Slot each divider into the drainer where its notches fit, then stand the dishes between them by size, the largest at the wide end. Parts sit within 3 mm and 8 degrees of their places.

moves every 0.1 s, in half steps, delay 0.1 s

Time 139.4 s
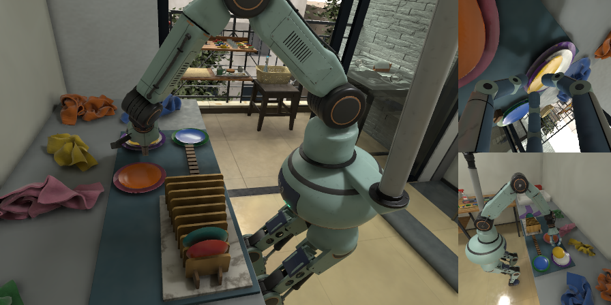C532 R441619445481577561476436573024t500480647i517510647m482510647e508504416

R499514516500500502500
R497516520
R497514518t500505500i495497500m505497500
R497510510
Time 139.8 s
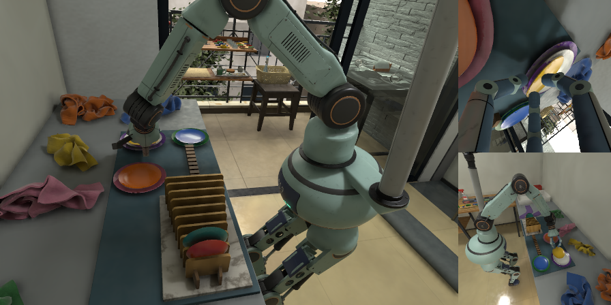C532 R441621447480577561477436573024t500480647i517510647m482510647e506505417

R498506504t500505500i495497500m506497500
Rt500505500i495497500m506497500
Rt500505500i495497500m506497500
Rt500506499i495497499m506497499
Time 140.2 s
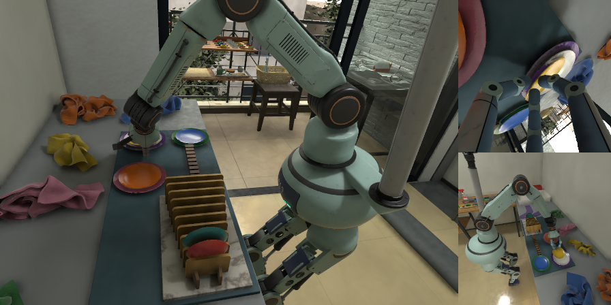C532 R440623449480577561477436573011t500486647i512507647m488507647e505506418

Rt500500499i494497499m506496499
Ri495496499
Rt500505498i495496497m506496497
Rt500513495i488493492m513492491
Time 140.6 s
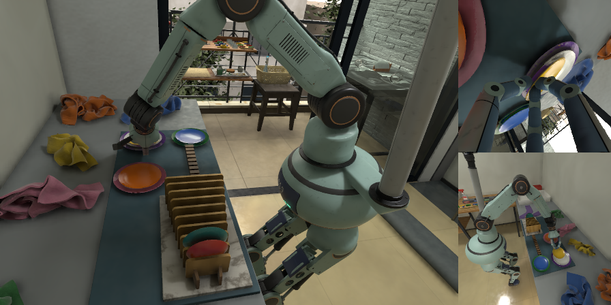C532 R440623449480577561477436573004t500487647i507505647m493505648e505506418

Rt500519490i481489485m520489484
Rt500519489i480488484m521488483
hold
Rt500518490
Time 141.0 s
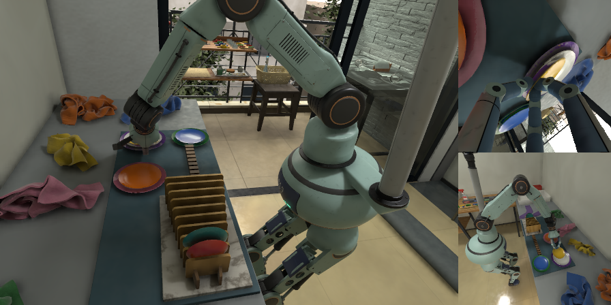C532 R440623449480577561477436573000t500490646i505504646m495504646e505506418

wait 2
R500480500
R500458498498500500500
R507432490492502497500
R513412481484502495500
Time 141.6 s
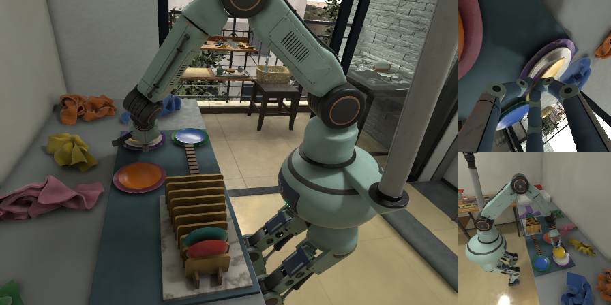C532 R440620449480577561477436573000t500490646i505504646m495504646e508503418

R516400475476502494500
R518396471473502492500
R520394467469502490500
R523400464469502490500
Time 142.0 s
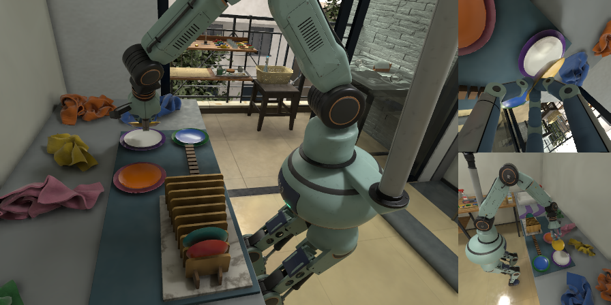C532 R444598443484586548475450583000t500490646i505504646m495504646e522490421

R528408452467502492500
R537420439465502489500
R544448425465502489500
R550472413465502489500
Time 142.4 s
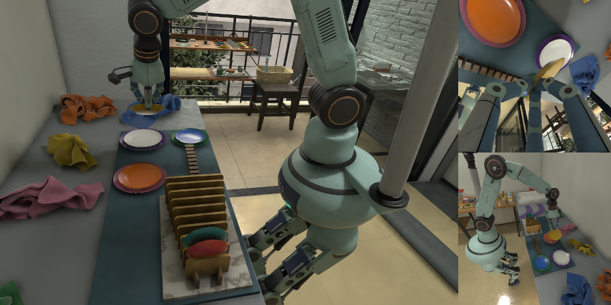C532 R450579432491596525473473593000t500490646i505504646m495504646e535481423

R555494408467502490500
R555508406469502490500
R555514406469502490500
R555514408469502490500
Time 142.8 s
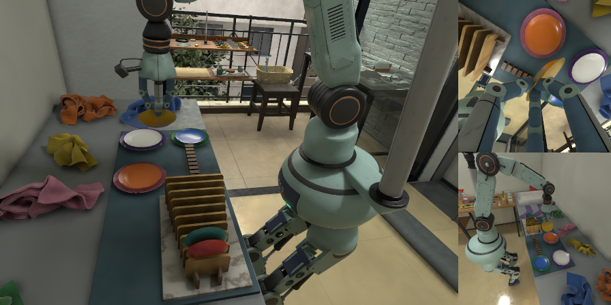C532 R460575415497600504473495596000t500490646i505504646m495504646e542478422

R555512408469502490500
R555514406469502490500
R555514408469502492500
R555514406469502492500
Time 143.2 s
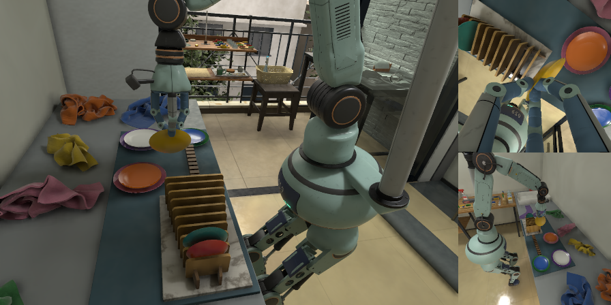C532 R474578391504598479475522594000t500490646i505504646m495504646e547476421

R557514406469502490500
R557516406469502490500
R555516410469502492500
R552514414471502492500
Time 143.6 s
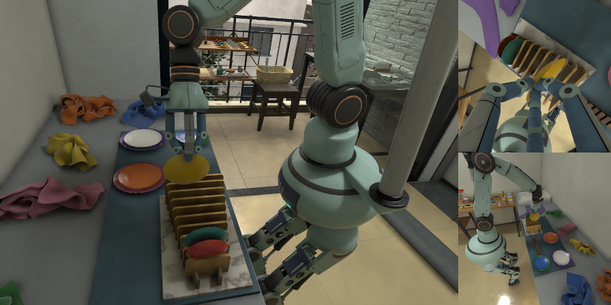C532 R485581373509591460478541588000t500490646i505504646m495504646e549475420

R543510429475502492500
R530508450482500495500
R516506475490500497500
R505504492
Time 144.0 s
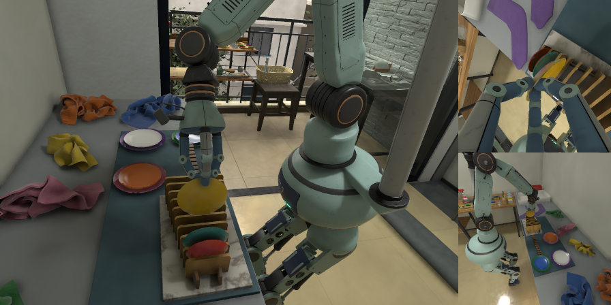C532 R495583356513581443481558579000t500490646i505504646m495504646e548476418

hold
hold
R500520498
R502542498502498500500
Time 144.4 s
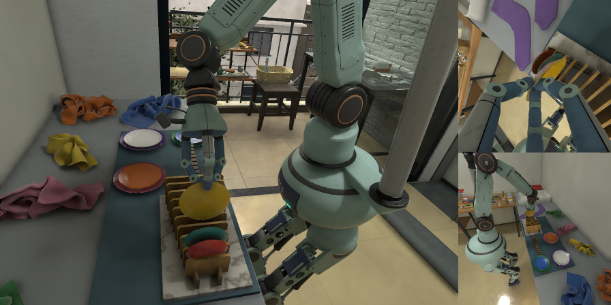C532 R496583353514580441482560578000t500490646i505504646m495504646e548476418

R500554498
R500554500
R502546496504500502500
R503538492508500503500
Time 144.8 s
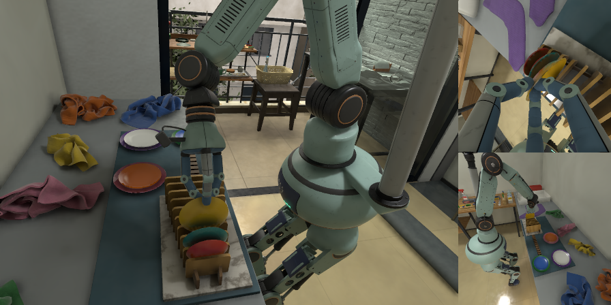C532 R496592353514580442481560578000t500490646i505504646m495504646e541479415

R503528492508500503500
R500522496506500502500
R500512498
R500504500
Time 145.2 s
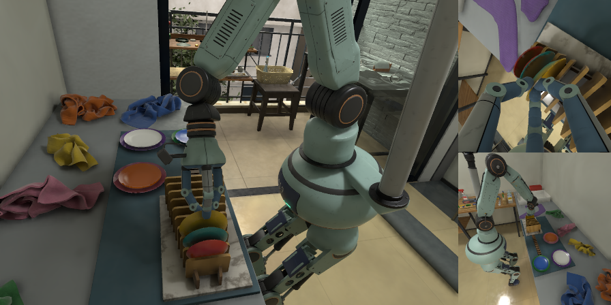C532 R497600352513583446480556581000t500490646i505504646m495504646e537481412

hold
hold
R500500498i481488485
Rt500511494i488492491m513492490
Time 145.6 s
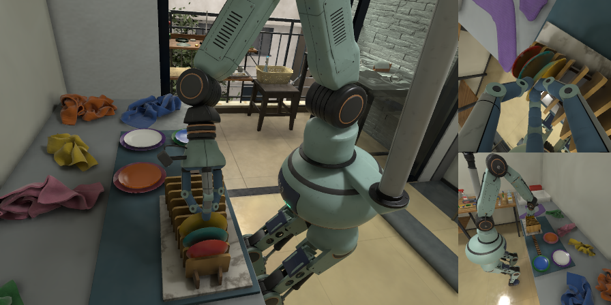C532 R497602352513583446480555581000t500490646i505504646m495504646e537481412

Rt500499498i501500497m499500497
Rt500491500i511505500m489505500
Rt500490500i511505501m489505501
R500498500t500491501i510505502m490505502
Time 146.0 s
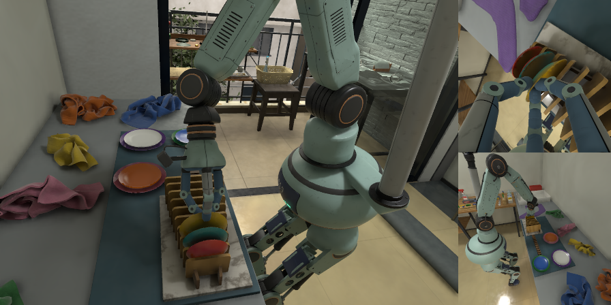C532 R497602352513583446480555581005t500487646i508505644m492505645e537481412

R500492506t500497501
R499484512m498501500
R497472516t500501500
R497466518
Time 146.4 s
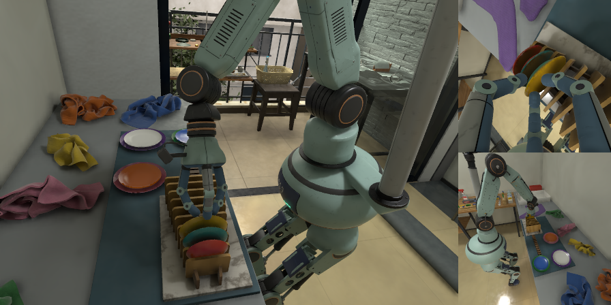C532 R497600352513583446480555581024t500479647i517510646m483510647e538481413

R497478512
hold
hold
R498502522502504498500
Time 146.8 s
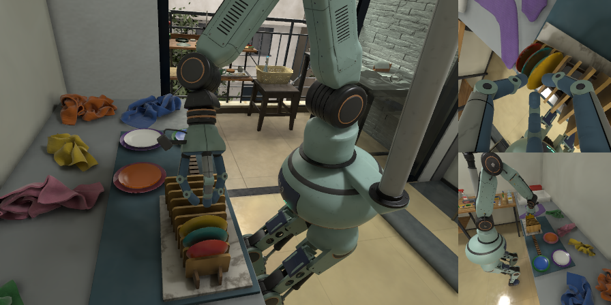C532 R496595355513583446480555581024t500480647i518510646m483510646e542479415

R496506548504508498500
R495510574504514500500
R493514592504518500500
R493516602506520498500
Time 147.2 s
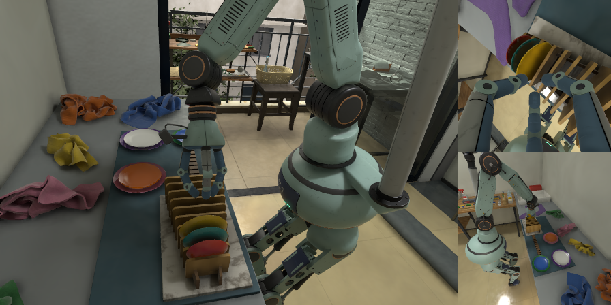C532 R495596362511584447483554583024t500480647i518510646m483510646e543478418

R493516602506518498500
R492514604506518498500
R492514604506520498500
R492516604508520499500
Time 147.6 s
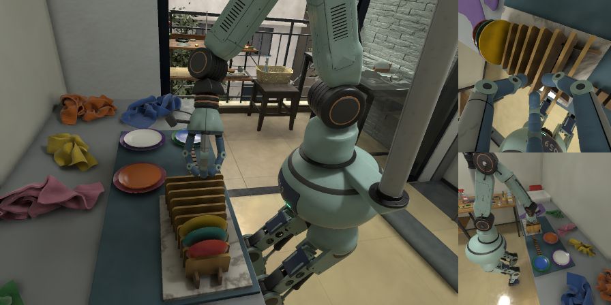C532 R493599384504586448496552586024t500480647i518510646m483510646e545477423

R492518604508520499500
R492516604506520498500
R492516604506518498500
R491518602508518499500
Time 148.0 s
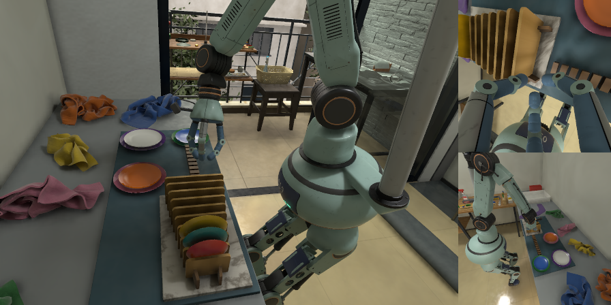C532 R491603410496588452512548587024t500480647i518510646m483510646e543477428

R491518602508520497500
R490518604506520498500
R492520606506520498500
R490520604508520499500
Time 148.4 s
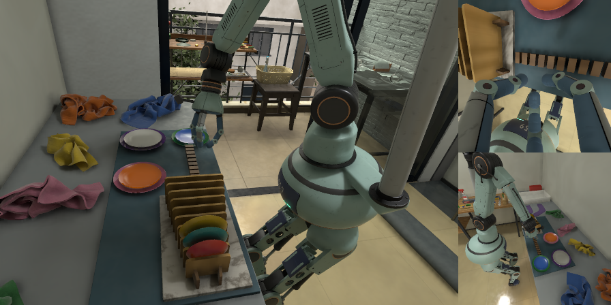C532 R489606430491589456523545586024t500480647i518510646m483510646e539479436

R491520602508518499500
R491520602506518498500
R490520604506520498500
R490520606508520499500
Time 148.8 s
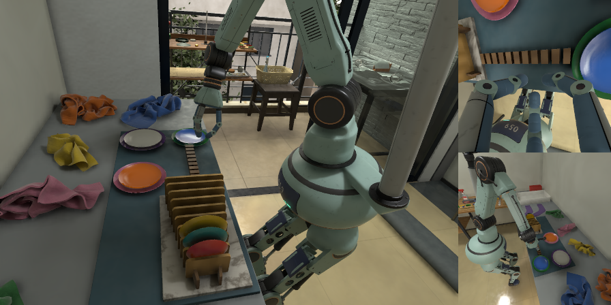C532 R487611453486591461536541584024t500480647i518510646m483510646e534483445

R490520604508520499500
R491520602506520498500
R491518596506518498500
R492516580506516498500
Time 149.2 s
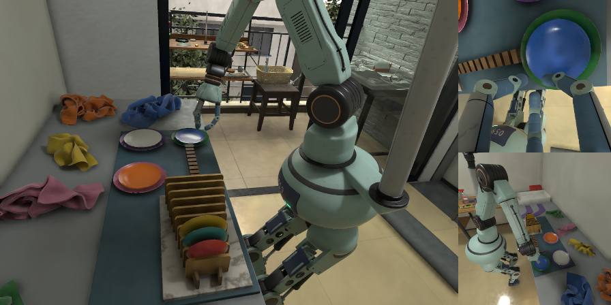C532 R484616479481593468550537578024t500480647i518510646m483510646e531489457

R496512556504512500500
R498506528
R499502508
hold
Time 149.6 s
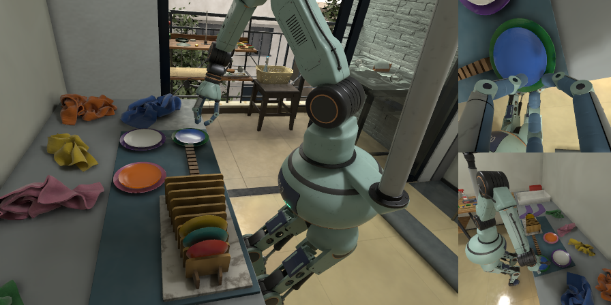C532 R483618492479594472557535574024t500480647i518510646m483510646e529492464

hold
R500518500
R498534498
R494534494502500498500
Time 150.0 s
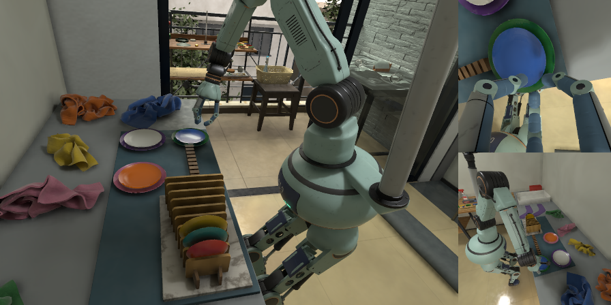C532 R483619492479594472557535575024t500480647i518510646m483510646e529493464

R491526487
R487516483500500500500
R485510481
R484512479
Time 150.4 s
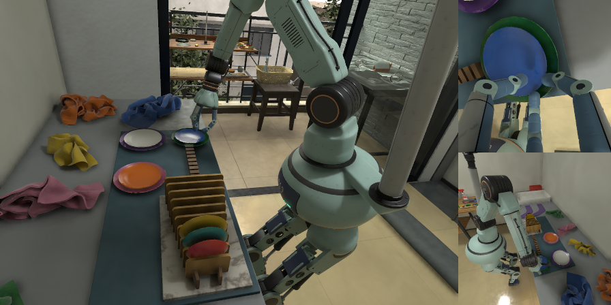C532 R482625490480594473557534575024t500480647i518510646m483510646e525496465

R484512477i499500501
R482508477m500501501
R484502479
R491500487m500501501
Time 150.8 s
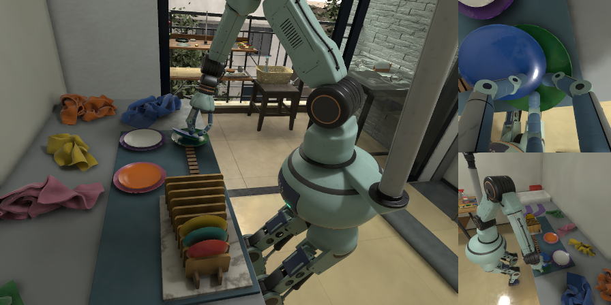C532 R478627485480594473557534575024t500480647i517510647m483510646e523497463

R498498498
R502494502
R502488504
R502480502
